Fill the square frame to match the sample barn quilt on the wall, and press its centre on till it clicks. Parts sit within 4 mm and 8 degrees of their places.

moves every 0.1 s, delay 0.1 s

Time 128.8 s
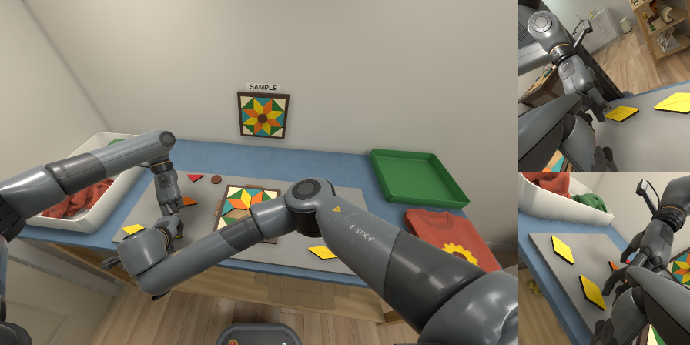C546 R432642313503600502478499598024t517518608i526573609m506544576r487540567e526576299 L427638338502600501460500591026t517482607i527422609m506456575r487460567e390563286

R500498502500501503500m500500499 L521501503500503498500
R493497491i500502500 Li500502499
R493497494
L514499503501497499500i500505499
Li500504500
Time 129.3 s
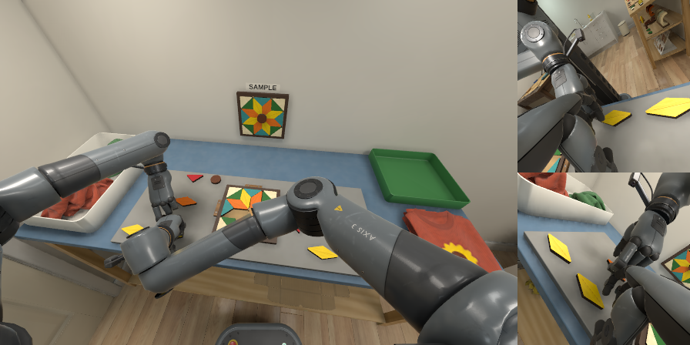C546 R434643315501600501482499598025t517518608i527575609m506544575r487540567e526576300 L424638337501600500464501593027t517483607i527422609m506456575r487460567e388563284

L510500505
L506499507501496502500
L499498512i500503500
L491498516
L479498519500495502500
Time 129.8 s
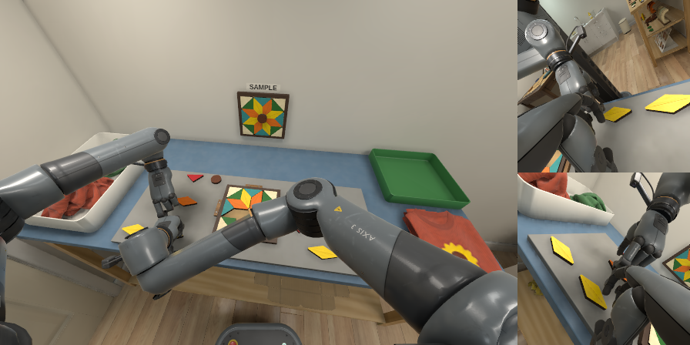C546 R432642314500600501481500598025t517518608i527575609m506544575r487540567e526576300 L423637341502600501462500593026t517483607i526426609m506456575r487460567e390563286

L472497523500492501500i500499500
L469496525500491500500e512497513
L469495525500493500500
L471496522501495500500i500499500
L476497519501496500500
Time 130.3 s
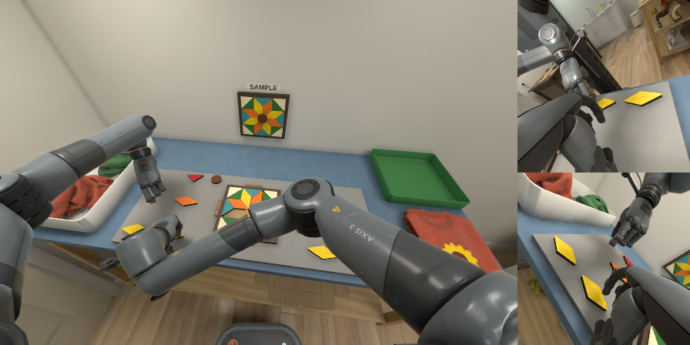C546 R432642314502600502479499598025t517518608i527575609m506544575r487540567e525576299 L408635354501600500451500587026t517483607i527425609m506456575r487460567e397563293

L484498512500498501500
L494499505
hold
hold
R509498500499497501500 L500513496t500499500i500501500
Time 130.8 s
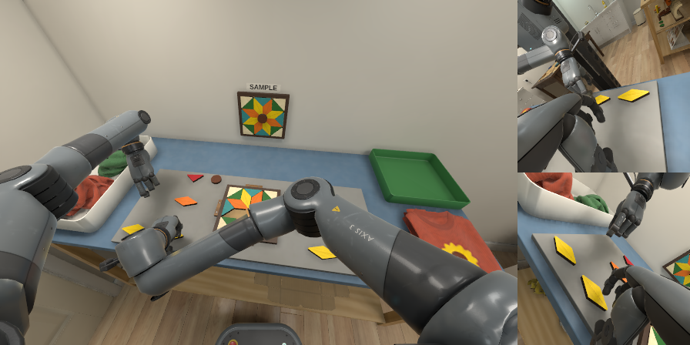C546 R432642314502600502479499598025t517518608i527575609m506544575r487540567e525576299 L402634359501600501448500586026t517483607i527425609m506456575r487460567e404564298

R521498502499492501500 L499525490500500501500
R537498506499485501500 L498522482500501501500
R552499508499479500500e564485521 L497512475
R561499508499476499500e574479516 L496504470500502500500
R564499507498475499500e577476507 L495500467
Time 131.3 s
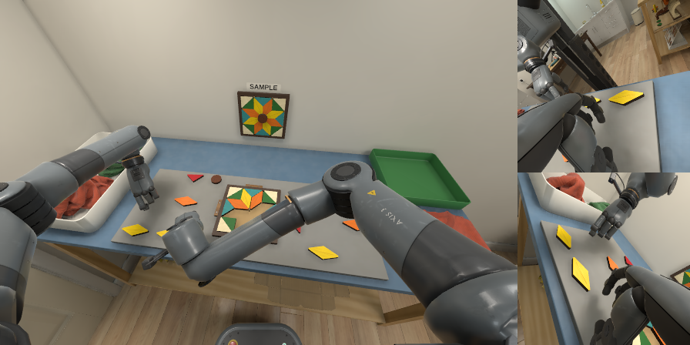C546 R451641316501600501454499589025t517518608i527575609m506544575r487540567e545572306 L400643349500600501449499586025t517482607i527425609m506456575r487460567e397567291

R566500508498474500500e577472498 L495500466500502500500
R566500509498473500500e573467490 L495502467500502500500e477488473
R566499509499473500500e565463483 L495505470e483490478
R566499509499474500500 L496510472499501499500e488494482
R566500509498474499500 L497511479
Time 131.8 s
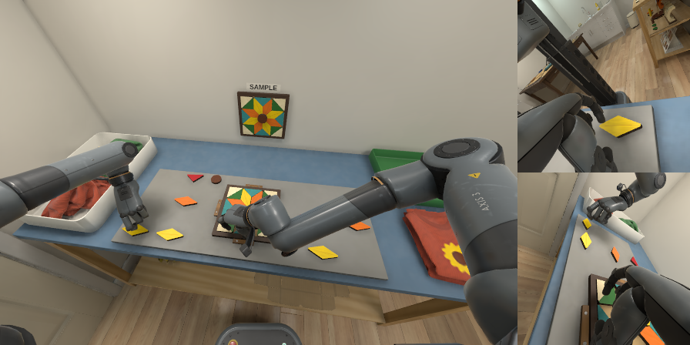C546 R487641320501600502417500556025t517518608i527575609m506544575r487540567e585556303 L397645332499600501452499588025t517482607i527426609m506456575r487460567e383562277

R566500509498473499500 L498510487500501500500
R565499510499473500500 L499506495
R563499511499475500500 L499502499
R550498511499481500500e481455500
R534497509499487499500e496483497
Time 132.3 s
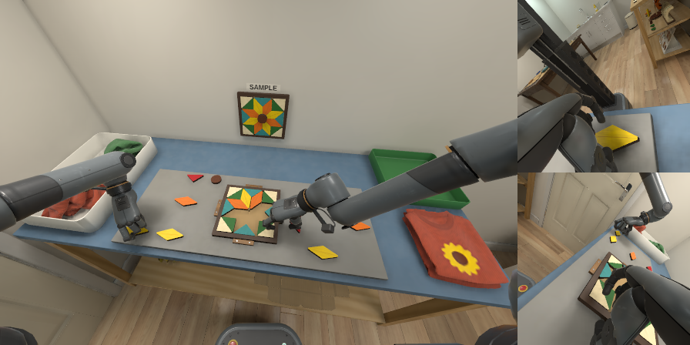C546 R521640324500600502401500510025t517518608i527575609m506544575r487540567e596528294 L397649327500600501453499589025t517482607i527426609m506456575r487460567e380561273

R528500505499489498500e506498495
R529502504499490499500e507502495
R530501505499489499500e507502495
R542499507499483499500e512506492
R556499508499476500500e518513489
